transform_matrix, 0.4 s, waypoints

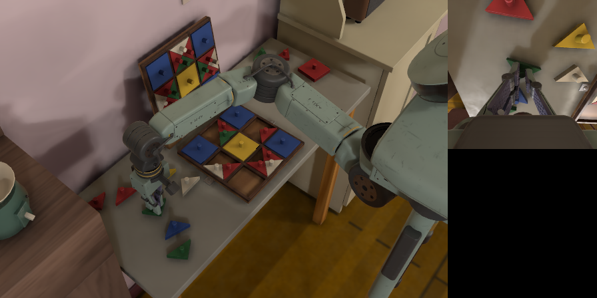R 661 307 38, 0 1 -100, 5 -100 -1, 10. Base. Camera 56 736 1133, 41 -48 -77, -77 -64 -1
matrix: 0.999 0.050 -0.004 0.661 0.050 -0.999 0.007 0.307 -0.003 -0.007 -1.000 0.038; gripper: 0.010
base: 0.000 0.000 0.000

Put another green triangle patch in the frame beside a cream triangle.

matrix: 0.995 -0.098 -0.001 0.657 -0.098 -0.995 0.006 0.281 -0.002 -0.006 -1.000 0.077; gripper: 0.000
